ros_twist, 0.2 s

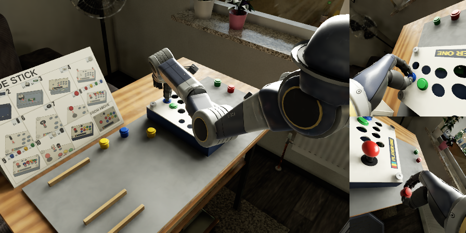R 305 -153 67, 0 0 -100, 83 -56 0, 22, tips 15 27 124, 23 65 125, 6 65 125, -10 42 56, -22 42 51. L 609 -30 83, 1 0 -100, -68 73 -1, 6, tips 15 -36 123, 23 -56 124, 6 -58 124, -10 -43 57, -22 -41 52. Base. Camera -35 630 715, 53 -58 -62, -73 -68 2

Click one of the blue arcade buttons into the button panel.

right_twist: {linear: {x: 0.003, y: 0.000, z: -0.001}, angular: {x: 0.00, y: 0.00, z: 0.00}}
right_gripper: {position: 0.008}
right_thumb: {thumb_x: 0.000, thumb_y: 0.000, thumb_z: 0.000}
right_index: {index_x: 0.000, index_y: 0.000, index_z: 0.000}
right_middle: {middle_x: 0.000, middle_y: 0.000, middle_z: 0.000}
right_ring: {ring_x: 0.000, ring_y: 0.000, ring_z: 0.000}
right_little: {little_x: 0.000, little_y: 0.000, little_z: 0.000}
left_twist: {linear: {x: -0.025, y: 0.040, z: 0.105}, angular: {x: -0.01, y: 0.01, z: 0.05}}
left_gripper: {position: 0.032}
left_thumb: {thumb_x: 0.001, thumb_y: 0.091, thumb_z: 0.009}
left_index: {index_x: 0.005, index_y: -0.079, index_z: 0.005}
left_middle: {middle_x: 0.000, middle_y: -0.079, middle_z: 0.004}
left_ring: {ring_x: 0.000, ring_y: 0.009, ring_z: 0.014}
left_little: {little_x: 0.002, little_y: 0.008, little_z: 0.033}
cmd_vel: {linear: {x: 0.000, y: 0.000}, angular: {z: 0.00}}
